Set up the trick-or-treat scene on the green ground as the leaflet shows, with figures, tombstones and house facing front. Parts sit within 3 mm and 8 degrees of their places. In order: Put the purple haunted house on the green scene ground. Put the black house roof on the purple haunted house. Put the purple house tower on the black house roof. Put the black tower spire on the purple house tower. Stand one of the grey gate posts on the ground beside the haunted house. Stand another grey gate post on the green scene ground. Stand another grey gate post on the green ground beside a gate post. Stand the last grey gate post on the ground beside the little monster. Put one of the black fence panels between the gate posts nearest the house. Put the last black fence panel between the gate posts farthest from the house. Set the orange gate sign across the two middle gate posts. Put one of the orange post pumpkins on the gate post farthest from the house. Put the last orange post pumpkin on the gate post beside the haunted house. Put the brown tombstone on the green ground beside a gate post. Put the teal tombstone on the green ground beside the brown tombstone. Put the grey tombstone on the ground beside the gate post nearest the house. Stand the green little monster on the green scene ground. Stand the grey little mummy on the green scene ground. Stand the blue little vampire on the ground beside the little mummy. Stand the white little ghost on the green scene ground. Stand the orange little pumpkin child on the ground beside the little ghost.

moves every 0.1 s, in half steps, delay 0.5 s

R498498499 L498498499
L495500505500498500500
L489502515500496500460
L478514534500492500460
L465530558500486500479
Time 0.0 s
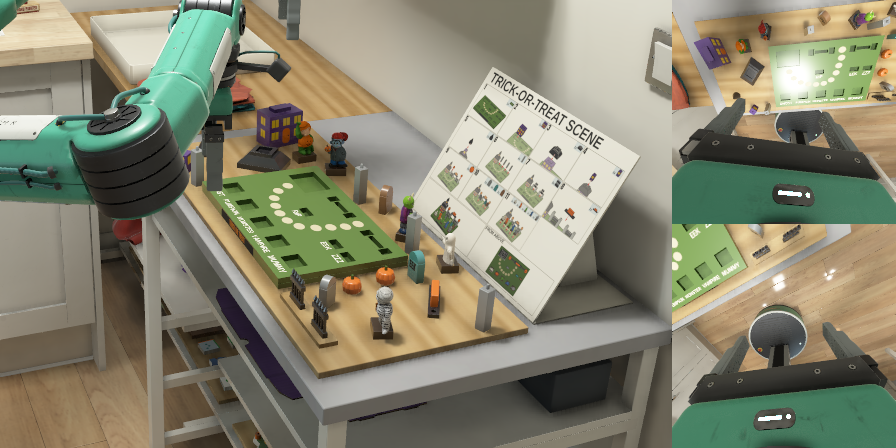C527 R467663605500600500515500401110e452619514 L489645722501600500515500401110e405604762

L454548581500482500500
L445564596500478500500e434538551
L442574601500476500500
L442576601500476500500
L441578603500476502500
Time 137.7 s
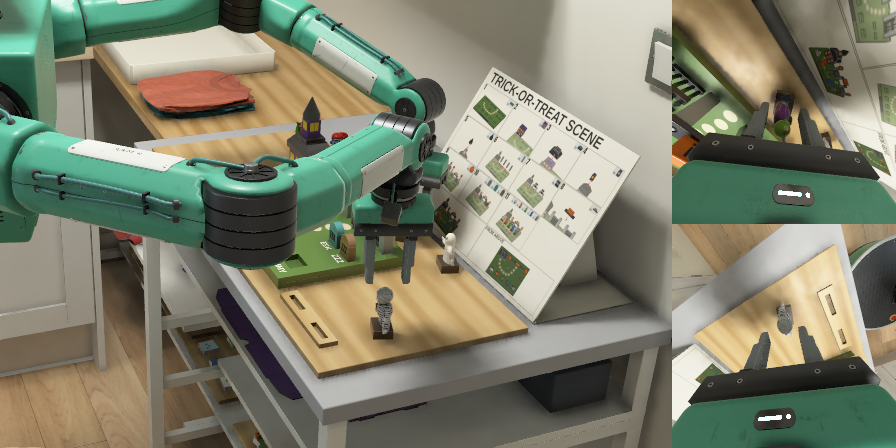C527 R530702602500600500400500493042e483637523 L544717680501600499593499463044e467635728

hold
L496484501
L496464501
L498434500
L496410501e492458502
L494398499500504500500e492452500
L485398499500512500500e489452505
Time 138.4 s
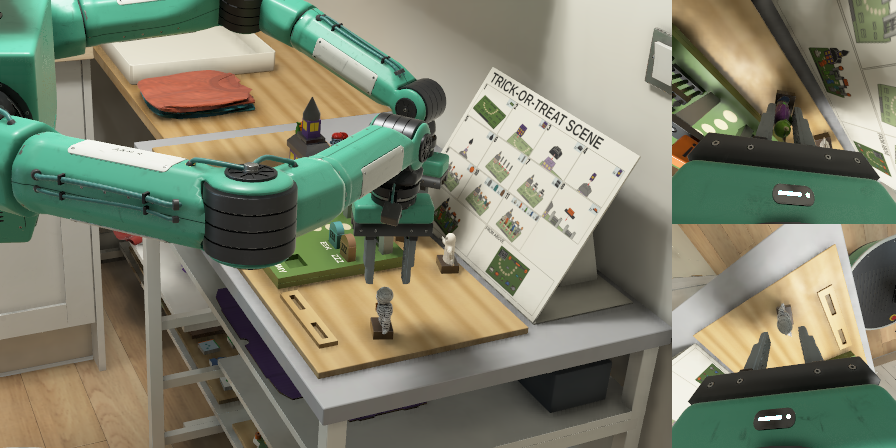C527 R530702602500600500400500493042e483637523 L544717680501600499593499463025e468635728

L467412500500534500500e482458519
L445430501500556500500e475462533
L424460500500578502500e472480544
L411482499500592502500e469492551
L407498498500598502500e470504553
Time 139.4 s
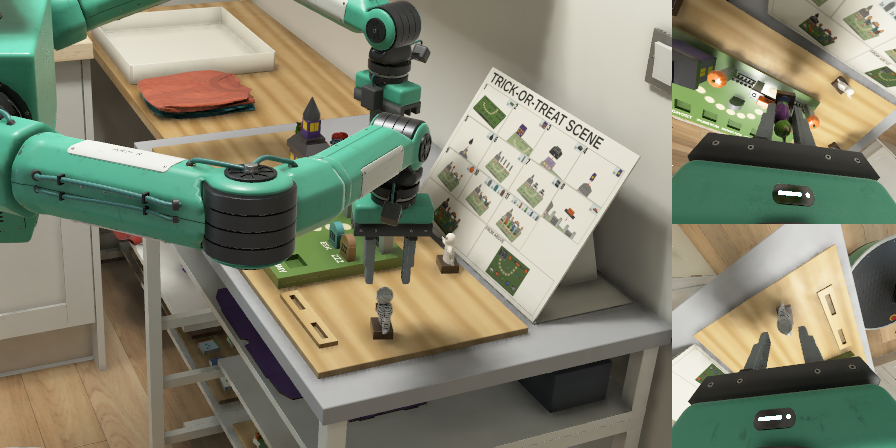C527 R530702602500600500400500493042e483637523 L529684680501600500558499419025e458616741

L407558498500600502500e483532531
L409572498500596502500e486540528
L421580497500582500500e491544523
R498498500 L437572497500564500500e497538513
L463552499500540500500e499526506
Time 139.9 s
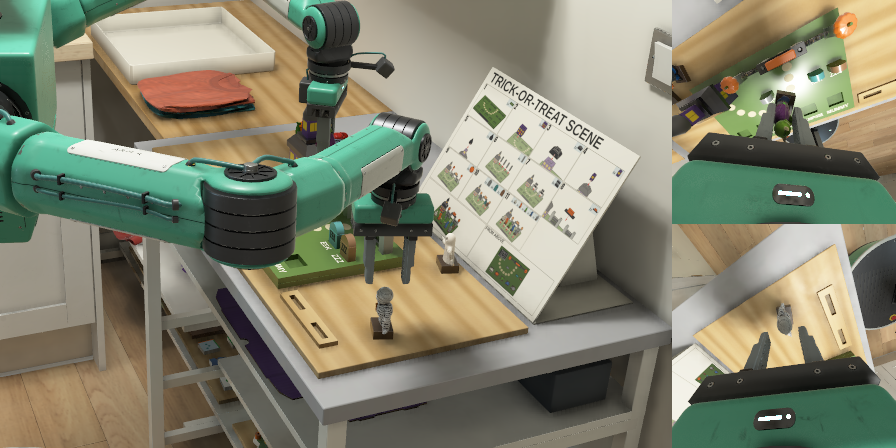C527 R530702602500600500400500493042e483637523 L504686679501600500472501404025e449618754

L482532500500518500500
L494512499500506500500
hold
hold
hold
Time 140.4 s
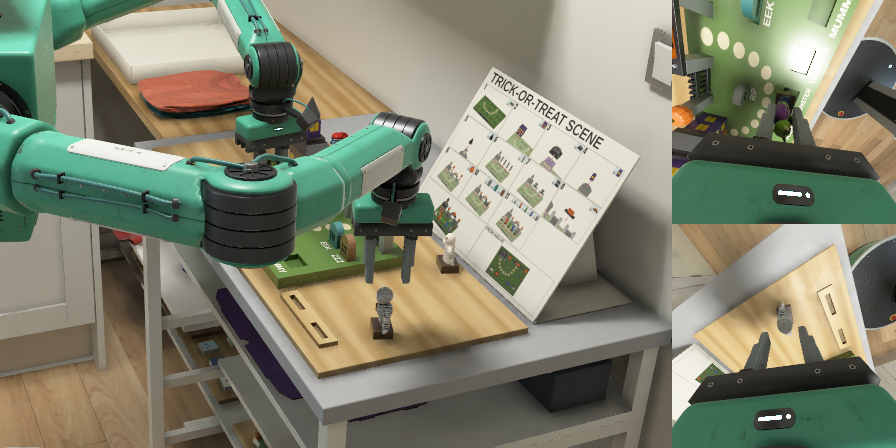C527 R530702602500600500400500493042e483637523 L483704679502600501412502453025e445627761

hold
hold
L500498498
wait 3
L498500500
L498504500
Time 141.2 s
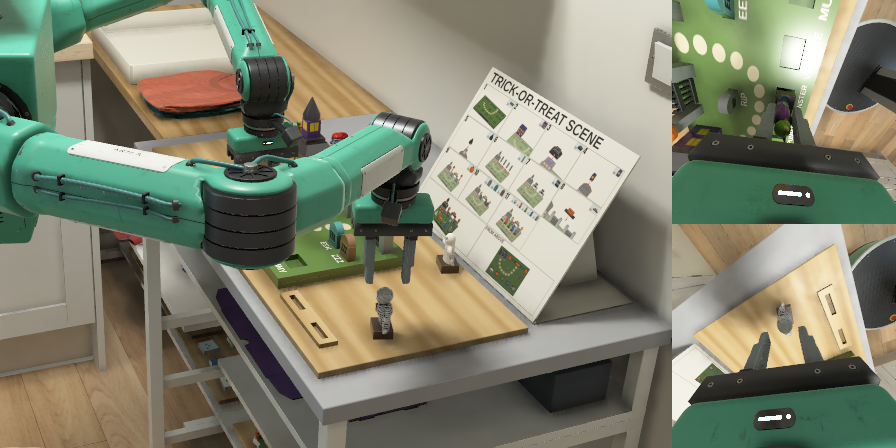C527 R530702602500600500400500493042e483638523 L481709679502600501408502461025e445629761

L498508500
L498508500
L498508500
L498508500
L498508500
L498506499
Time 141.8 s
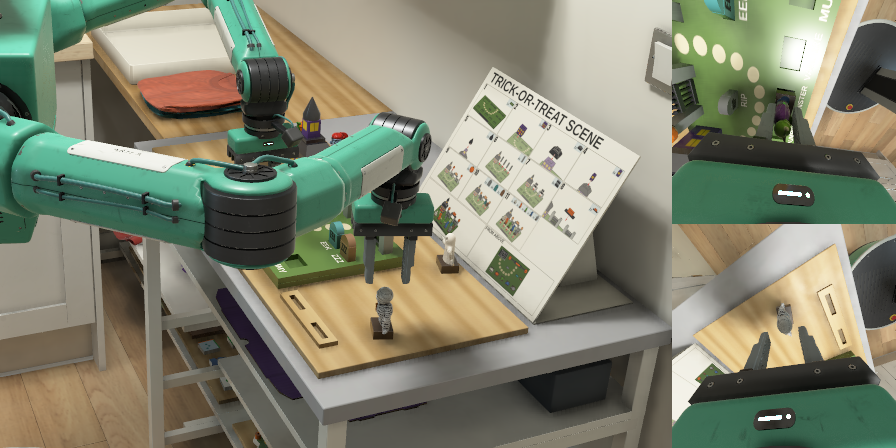C527 R530702602500600500400500493042e483638523 L481709679502600501408502461025e446629761

L498506499
L498508499
L498506500
L498504500
L498502500500500500510
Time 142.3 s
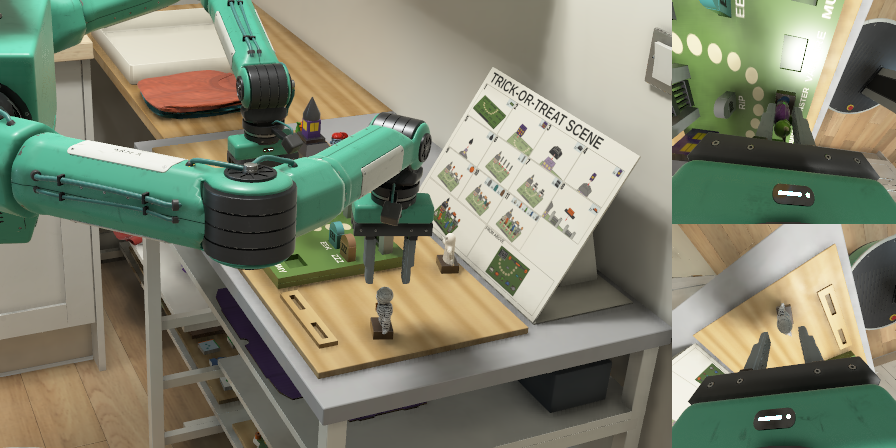C527 R530702602500600500400500493042e483638523 L481712679501600501408502461025e446631761

hold
hold
hold
hold
hold
